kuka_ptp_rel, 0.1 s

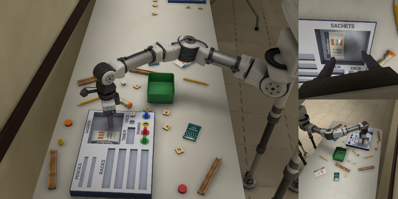R joints 24 100 -92 63 100 -92 24, 879 89 71, 0 0 -100, 26 -97 0, 80. Torso joints 473. Base. Camera 692 1018 1056, 2 -73 -69, -100 -4 1

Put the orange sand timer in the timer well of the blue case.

PTP_REL {A1 2.15, A2 -0.17, A3 0.69, A4 1.69, A5 -0.35, A6 -0.17, A7 -4.40}
GRIP(96.3)
